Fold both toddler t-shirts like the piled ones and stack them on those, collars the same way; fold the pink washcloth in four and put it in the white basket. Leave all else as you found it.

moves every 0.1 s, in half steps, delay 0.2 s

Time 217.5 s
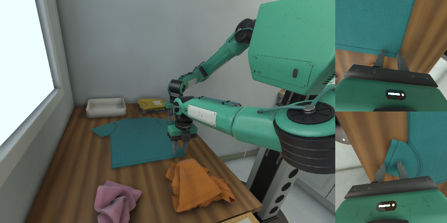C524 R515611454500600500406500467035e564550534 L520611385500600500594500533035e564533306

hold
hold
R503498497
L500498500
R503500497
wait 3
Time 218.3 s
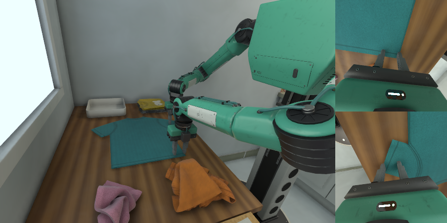C524 R515612454500600500406500467035e564551533 L520611385500600500594500533035e564533306

R501500499 L503500500
R501502499 L503502500
L503504497
L501506499
R501502499 L501506499
R501504499 L503504500
L501504499
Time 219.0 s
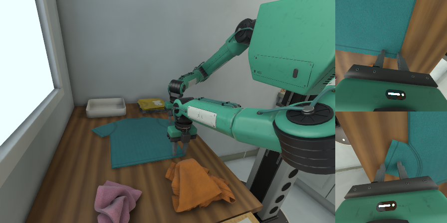C524 R515612454500600500406500467035e564551533 L520613385500600500594500533035e564534306

L501504499
R501502499
R501502499500500500494 L503504500501500499494
R501504499
hold
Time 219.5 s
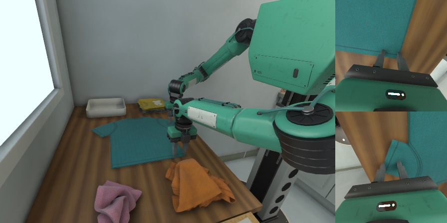C524 R515612454500600500406500467029e564551533 L520613385500600500594500533032e564534306

hold
R503502500501500501495 L504504499500500500495
hold
R503504500500500500495 L504504499500500500495
hold
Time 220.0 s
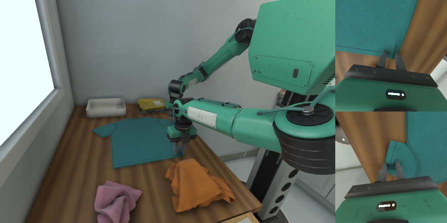C524 R515612454500600500406500467020e564551533 L520613385499600500594500533020e564534306

R503502500500500500494 L503504497500500497494
hold
R501504499500500500496 L501504499500500500495
hold
R503504500500500500496 L504504499500500500497
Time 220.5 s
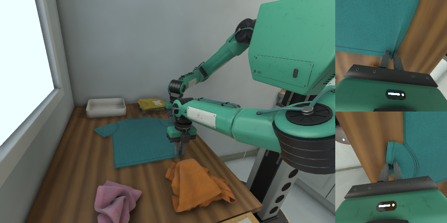C524 R515612454500600500406500467010e564551533 L520613385500600500594500533009e564534306

hold
R503502500
hold
R503504500
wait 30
R503502500
hold
R503504500
hold
hold
hold
hold
hold
hold
hold
hold
hold
hold
hold
hold
hold
hold
hold
hold
hold
hold
hold
hold
R499494499 L501502499500500497500
R494484497 L500498497501500496500
R490476496 L497492497501500496500
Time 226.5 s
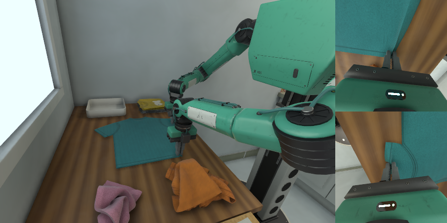C524 R515612454500600500406500467005e564551533 L520613385500600500594500533005e564534307

R489470494 L496488496501500496500
R486468494 L497486497501500496500
R484468493 L496486496503500494500
R482468493 L493486496503500494500
R479468490 L493486496503500494500
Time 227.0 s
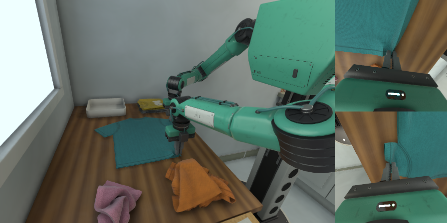C524 R511604453500600500406500467005e560550532 L519610384505600501594495533005e563533306

R477472491 L494488497503500494500
R475472489501500499500 L492488497503500492500
R470474487503500497500 L490488496503500489500
R466474486501500496500 L489488494504500487500
R463476486501500496500 L487488493506500486500
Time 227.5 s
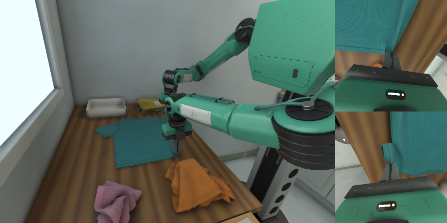C524 R505598451501600500406501467005e554550528 L516608384511599504594488533005e562531307

R459476484503500494500 L487488493506500486500
R456478481503500494500 L489488494506500486500
R456482481503500494500 L489492494506500486500
R456488481503500494500e458492463 L489492494506500486500
R455496483503500494500e454482467 L490496496506500486500
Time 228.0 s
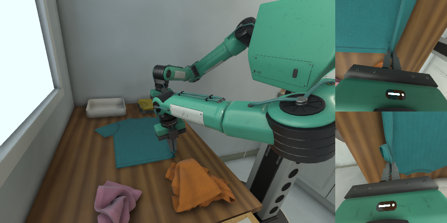C524 R494592447506600502406506467005e544550519 L512605382524597508591475532005e560531310

R455504483501500493500e456486464 L493498496506500486500
R456512484503500492500 L493500496504500487500
R456520484503500492500 L493500496504500487500
R458524483503500492500 L493502496504500487500
R462526484504500493500 L494504497503500489500
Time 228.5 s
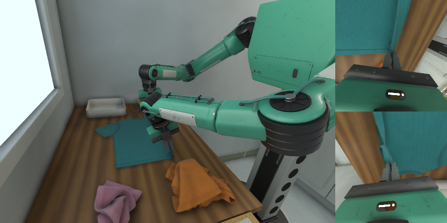C524 R481594442514599505407515467005e534548509 L509605381537592513587461531005e558531316

R466526486504500493500 L496504496504500490500
R472524488504500493500 L497506497504500490500
R476520490503500492500 L497506497504500490500
R480520491501500493500 L499506499504500490500
R483520491503500494500 L499508499504500490500
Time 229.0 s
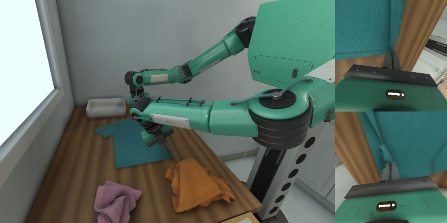C524 R472601439521597508408523468005e528548498 L507606380546588516583452529005e557532322

R486518494503500494500 L500508497503500492500
R489516494503500494500 L500508497501500493500
R490516496501500496500 L500506497501500493500
R494512494501500496500 L501506499503500494500
R499506499
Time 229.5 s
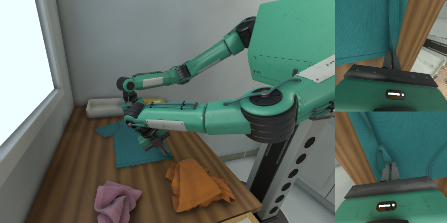C524 R467606437527596510410529468005e525547490 L506609380553583518578444528005e555533328

R501500499
hold
L501498499
hold
hold
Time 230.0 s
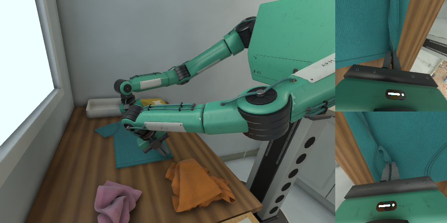C524 R467608437529595510410531468005e524547488 L506610380554582519577442527005e555534329

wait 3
R501498499500500500503 L504498499500500500503
R499498499501500501507 L501498499500500500507
R499496499500500503500 L500496497
R497496497500500503509 L499494499499500501509
R496496496499500501500 L497494497
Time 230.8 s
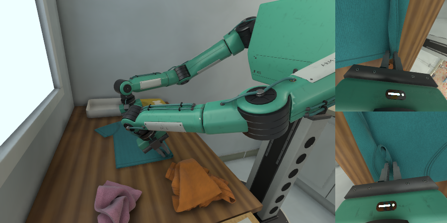C524 R466608437528595510410530468012e524547488 L506610380554582519577442527012e555533330

R493494496499500501509 L494492497500500503509
R490492496500500503500 L492492494500500503500
R489492494500500503505 L492490494499502504505
R487492493499500504500 L489488494499502507500
R484490493499500507500 L484486493496500510500
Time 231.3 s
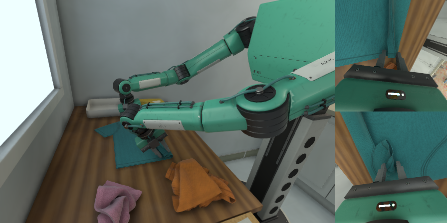C524 R464607436527596510410529468035e523546487 L504608379553583518578444528035e554532330

R479484490497500508500 L479484490494498514500e493480490
R475480489496500510500 L475480489494500520500
R472476488496500513500 L470476487493500521500
R472476488496500513500 L470476487493500521500
R475476491497500511500 L468476487491500523500
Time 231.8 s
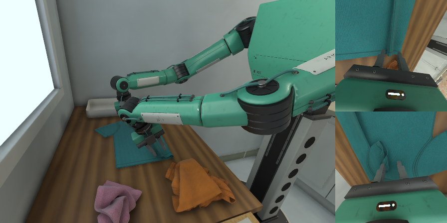C524 R457603433519598507408520467035e521544486 L497604377541590514585457530035e553527325

R477478491497500511500 L470478487493500524500
R482478490496500513500 L472476488493500524500
R483478491496500510500 L473478487491500523500
R486478491496500510500 L473478487491500523500
R486478491496500510500 L475478489493500521500
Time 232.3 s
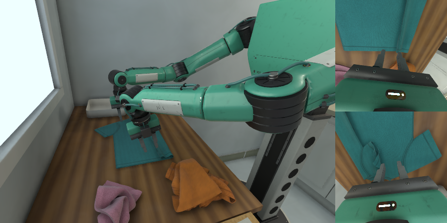C524 R451599431510599504406511467035e520542486 L489599374523597508592476532035e553523319

R489482491497500508500 L476480490494500520500
R490482493497500508500 L479482490494500517500e497482491
R493484493497500508500 L483482491496500516500e496484493
R494486494499500507500 L484484493496500513500e499488496
L493492496497500508500e497494500
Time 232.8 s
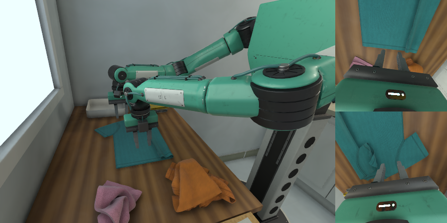C524 R447594429501600500406501467035e520541487 L481594371504600501594496533035e552518315

R501494499 Le497498503
hold
hold
hold
hold
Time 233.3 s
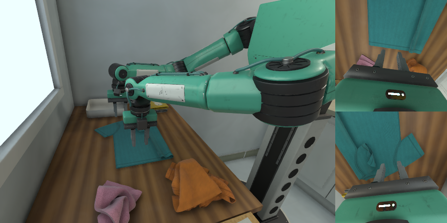C524 R446593429500600500406500467035e520541487 L480593371500600500594500533035e552517315

hold
L504498499
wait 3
R504496499
L501496499
R503496500e494506497 Le499508501
Re493512499 Le497512500
Re493518499 L504496499e497516497
R501494499e493520496 Le497516497
Re492524497 Le497520497
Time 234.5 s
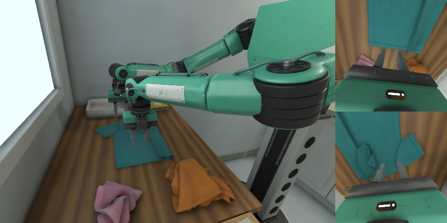C524 R447593429500600500406500467035e519544488 L480593371500600500594500533035e552519313

Re490524499 Le496520499
Re490526499 Le494522497
Re490528496 Le494524497
Re490528496 Le496524499
Re490526496 Le496522499
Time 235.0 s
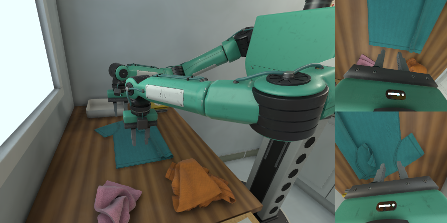C524 R447593429500600500406500467035e517551489 L480593371500600500594500533035e551524311

Re490526496 Le496522499
Re490526496 Le496522499
R501498499e490524496 Le496522499
Re492520494 L504500499e496520501
Re493518493 Le497516503
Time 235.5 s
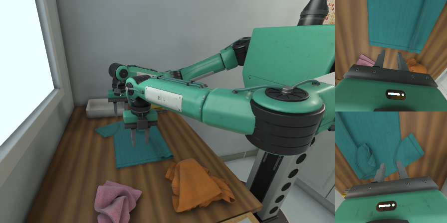C524 R447592429500600500406500467035e515558489 L480593371500600500594500533035e551530310

R503498500e494514494 L503498500e497512503
Re496510496 Le497510503
hold
hold
hold
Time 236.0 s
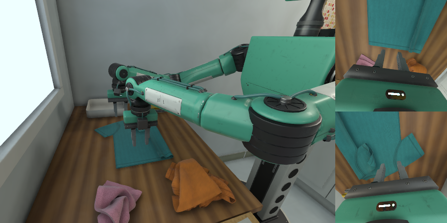C524 R447593429500600500406500467035e514561489 L480593371501600500594500533035e550532309

hold
R525508506500500500493e504496524 L490510493
R551516514500500500483e517502548 L477520489
R569522525e525504565 L469528486
R580524527500500500491e531504571 L463532483
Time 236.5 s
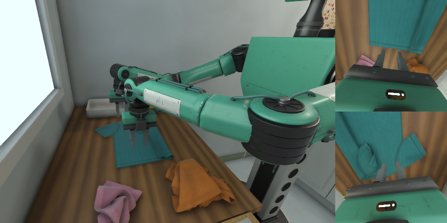C524 R451594431500600500406500467018e516561495 L478595370501600500594499533035e550533311

R586528527e536510568 L461534480
R586528527499500499492 L461532480
R575524525 L466528483
R562518520 L473524487500500503500
R535510510 L484514493
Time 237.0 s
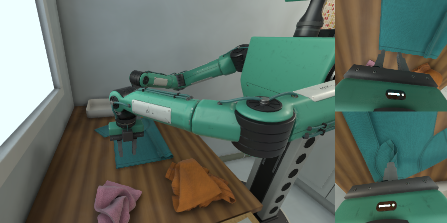C524 R472601438500600500406500467000e525564512 L468603365501600500594499533035e548536319

R514502503
hold
hold
hold
hold
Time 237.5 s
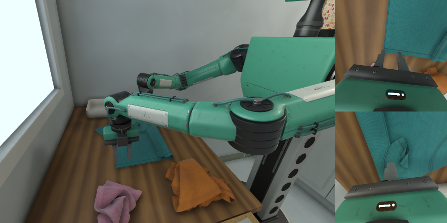C524 R476603439500600500406500467000e528564515 L465605364500600500594500533035e547537321

L503496500
hold
hold
L503498500
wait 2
R503504497
R503512497
R501518496
R500518497
